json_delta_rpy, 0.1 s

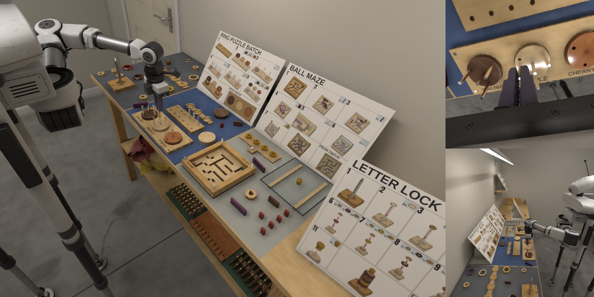R 582 70 93, 0 1 -100, 0 -100 -1, 5. Base. Camera 181 -800 696, 49 57 -66, 78 -63 4

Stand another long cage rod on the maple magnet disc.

{"arm": {"position": {"x": -0.4, "y": 0.8, "z": -2.0}, "grip": 0.00}}
